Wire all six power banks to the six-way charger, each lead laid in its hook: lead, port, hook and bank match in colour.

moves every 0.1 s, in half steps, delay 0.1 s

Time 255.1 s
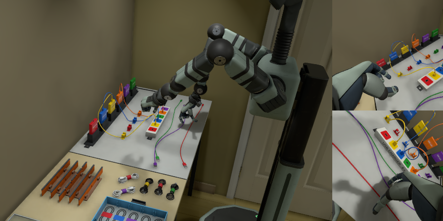C527 R554720658531595491409533527037t515505603i513574599m505537563r491534556e576601677 L499675596512589544596500474013t513479604i513442605m505463563r492466556e556582536

R491498491502504505500i501491495
R492498494502506505500t498495490i501491498
R492498494502506505500t498499489i501490500
R493498492502506505500t499505491i501490500
R493496492505506504500t501508494i501495500
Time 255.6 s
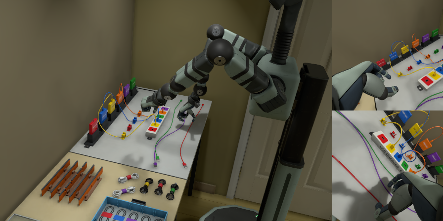C527 R550720656526596491410528532029t512507595i514559592m505537563r491534556e575602674 L499675596512589544597500474013t513479604i513442605m505463563r492466556e556582536

R491496491505506504500t501510497i500495500
R490498493502506505500t501510499i500497500
R492498494502506505500t501511500
R492498494502506505500t501509500
R493498492502506505500t500501499i501495498m500500499r500500499
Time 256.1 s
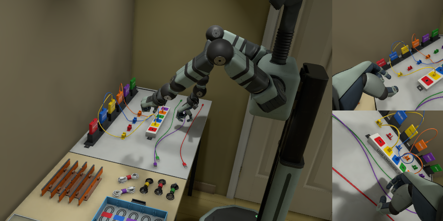C527 R547719654522597493410523538011t514521591i515553592m505537563r491534556e573602669 L499675596512589544597500474013t513479604i513442605m505463563r492466556e556582536

R493498492502504505500t500497500i500500499m500500499
R493496492502504505500t500499500i500501500m499500500
R492496494502506505500t501503500m500500501
R492498494502506505500t501505500
R493498492502506505500t501506497i501494497m500500499
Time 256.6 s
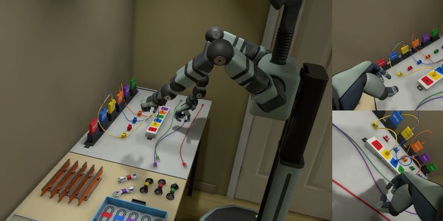C527 R544719652517598494412518543009t514524591i515553591m505536562r491534555e572603666 L499675596512589544597500474013t513479604i513442605m505463563r492466556e556582536

R493498492504506506500t500501500i499500500m500500499r500500501
R493498492504506506500t500502499i500498499r500499500
R492496494502506505500t500499501i500503501m500500501r500500501
R492496494502506505500i500502501
R492498494502504505500
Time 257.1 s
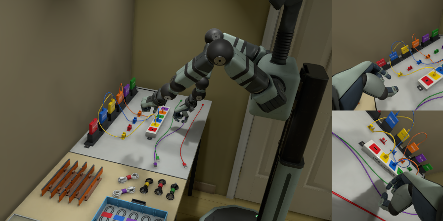C527 R541718650511599495413512549005t515527590i515552591m505536562r491534556e571604661 L499675596512589544597500474013t513479604i513442605m505463563r492466556e556582536

R492498494502504505500
R493498492503506503500
R493498492503506503500
R492496494502506505500
R492498494502506505500
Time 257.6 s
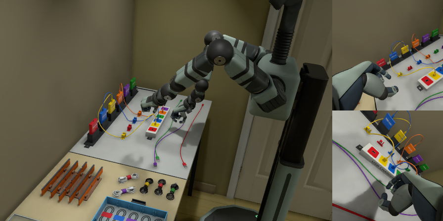C527 R538718648507600497416507553006t515526590i515553592m505536563r491534556e571605657 L499675596512589544597500474013t513479604i513442605m505463563r492466556e556582536

R492498494502506505500
R493496492502506505500
R493496492504506506500
R493498492502506505500e496514494
R494498495502504505500e496516505
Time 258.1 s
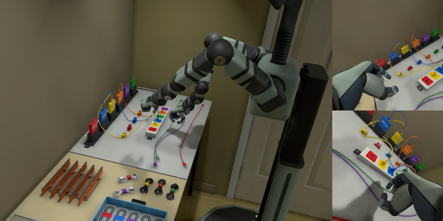C527 R535717645502600499418502558006t515526590i515553592m505536563r491534556e570607652 L499675596512589544597500474013t513479604i513442605m505463563r492466556e556582536

R496498498
hold
hold
hold
R495516498500506500500e494528504
R487534494500510500500e490550507
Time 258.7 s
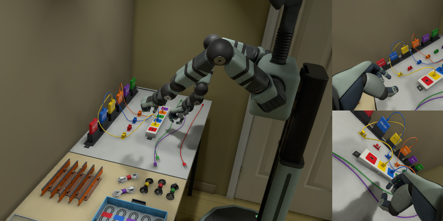C527 R534717645500600500419500559006t515526590i515553592m505536563r491534556e569609652 L499675596512589544596500474013t513479604i513442605m505463563r492466556e556582536

R487542494500512500500e491556496
R488540492499512502500e494550489
R494538495e496548498
R499534497500502500500e497546507
R502526501e498534505
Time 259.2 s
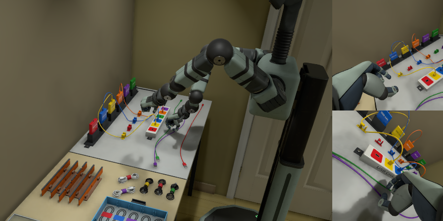C527 R530728643500600500425500566006t515526590i515553592m505536563r491534556e568622652 L499675596512589544596500474013t513479604i513442605m505463563r492466556e556582536

R502518501e499522502
R502510501
hold
hold
Ri499501501
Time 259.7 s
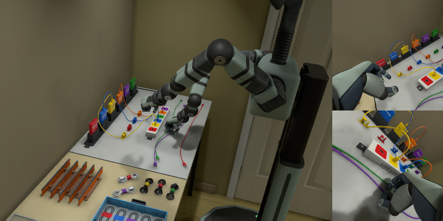C527 R530732643500600500425500566005t515526590i515552591m505536563r491534556e567627653 L499675596512589544596500474013t513479604i513442605m505463563r492466556e556582536

Rt500502500i500499501
Rt500505500i500496501
hold
Ri501496500
Rt500502500i501495500
Rt500502500
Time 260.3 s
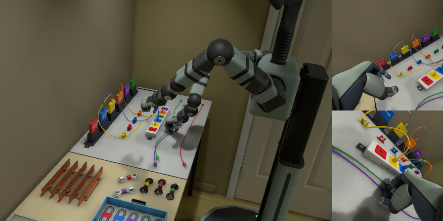C527 R530732643500600500425500566000t515531590i516549591m505536563r491534556e567627653 L499675596512589544596500474013t513479604i513442605m505463563r492466556e556582536

Rt500503500i500496500
Rt500503500i500496500
Rt500503500i500496500
Rt500504500i501496500
Ri500500501
Rt500500499i500499499
Rt500503498i500496498m500500499r500500499
R504502500t501505497i501493497m500500497r500500497
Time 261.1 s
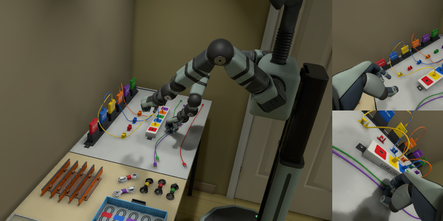C527 R530732643500600500425500566000t515534591i516545592m505536563r491534556e567627653 L499675596512589544597500474013t513479604i513442605m505463563r492466556e556582536

R504494500t501507496i502493496
R504482500m500500497
R504460500i501493496m500500497r500500498
R502442501r500500498
R502434501502496501500m500500497r500500498
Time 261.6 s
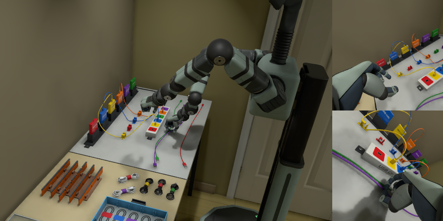C527 R530728643500600500425500566000t517534591i519544592m505537558r491534553e567623653 L499675596512589544596500474013t513479604i513442605m505463563r492466556e556582536

R502430501502488501500r500500498
R504432502504478502500m500500497r500500498
R504434502505470502500r500500498
R504434500508466501500m500500498r500501498
R503434499508464501500m500501498r500501498
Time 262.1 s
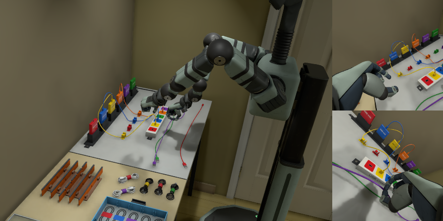C527 R530709643499600503416497554000t516534591i518544592m505537554r492534550e570607657 L499675596512589544596500474013t513479604i513442605m505463563r492466556e556582536

R503434499505464502500
R502434501505464502500r500501499
R502434501506464501500r500501499e532450541
R504434500508464501500
R504436500507462503500
